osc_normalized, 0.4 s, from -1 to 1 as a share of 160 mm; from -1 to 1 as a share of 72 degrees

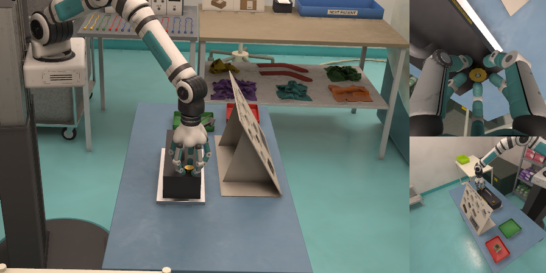R 466 -500 932, 0 0 -100, -24 -97 0, 40, tips 0 -28 146, 26 -9 146, 17 23 146, -17 23 147, -26 -9 147. Base. Camera 204 -1991 1802, 18 87 -45, 98 -18 4

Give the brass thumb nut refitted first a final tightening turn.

[0.000, 0.001, 0.002, 0.000, 0.000, -0.003, 0.75, 0.000, 0.077, 0.000, -0.068, 0.025, 0.000, -0.036, -0.062, 0.000, 0.047, -0.061, 0.001, 0.075, 0.025, 0.001, 0.000, 0.000, 0.000]
